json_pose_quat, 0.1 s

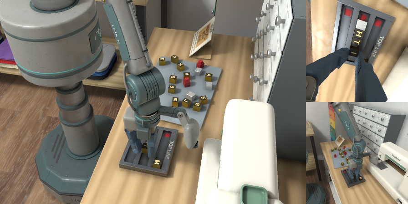R 408 -475 810, 1 -1 -100, 99 -16 1, 23. Camera 489 -1059 1581, -8 71 -70, 100 9 -2
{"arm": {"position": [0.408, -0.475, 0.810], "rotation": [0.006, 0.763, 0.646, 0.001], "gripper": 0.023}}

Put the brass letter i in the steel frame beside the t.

{"arm": {"position": [0.408, -0.474, 0.809], "rotation": [0.005, 0.763, 0.646, 0.001], "gripper": 0.000}}
